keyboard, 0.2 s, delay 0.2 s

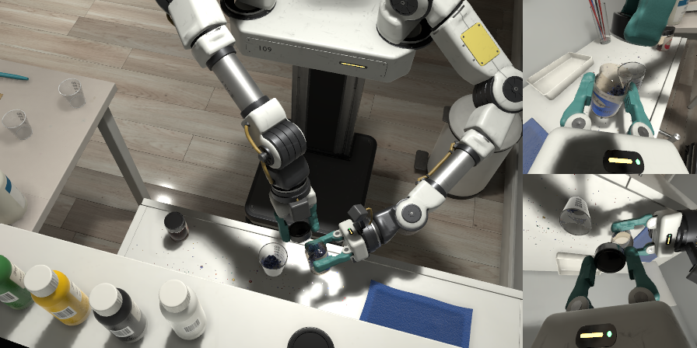R 40 867 404, 16 93 -34, 94 -4 34, 40. L 74 934 377, -93 17 -34, -24 43 87, 39. Camera 1029, -3 86 52, 100 3 0

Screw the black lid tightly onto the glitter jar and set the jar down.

R> d3 f13 s5 i1 x9 L> d1 x38
